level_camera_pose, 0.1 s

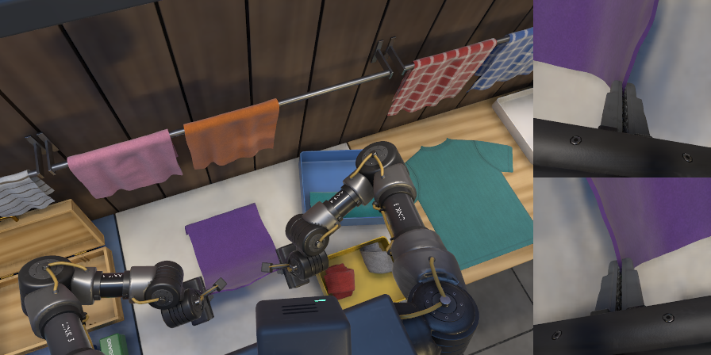R 46 1154 237, -29 95 11, -33 -21 92, 3. L -159 1154 163, 16 95 27, 34 21 -92, 3. Camera 1284, 0 91 42, 100 0 0
R511789309471595511467479592003 L460789291516595527534521408003

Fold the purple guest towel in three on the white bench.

R512789309471595510467480592000 L460789290516595527534520408000
